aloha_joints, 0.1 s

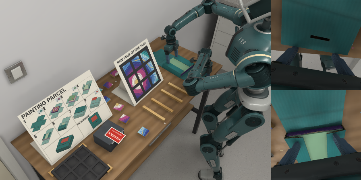R joints 84 44 -108 86 98 -72 66, 461 -233 44, -18 9 -98, -43 -90 0, 90. L joints 57 -1 -95 100 65 -91 72, 232 -95 20, -14 0 -99, -50 -86 7, 90. Torso joints 437. Base. Camera 367 1168 1129, 17 -68 -71, -97 -25 0
[0.999, -0.026, -1.652, 1.751, 1.133, -1.586, 1.259, 0.82, 1.471, 0.763, -1.888, 1.508, 1.718, -1.258, 1.146, 0.82, 0.437, 0.000, 0.000, 0.000]

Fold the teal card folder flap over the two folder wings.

[1.025, -0.034, -1.690, 1.803, 1.050, -1.574, 1.323, 0.81, 1.462, 0.762, -1.891, 1.504, 1.726, -1.258, 1.140, 0.82, 0.436, 0.000, 0.000, 0.000]
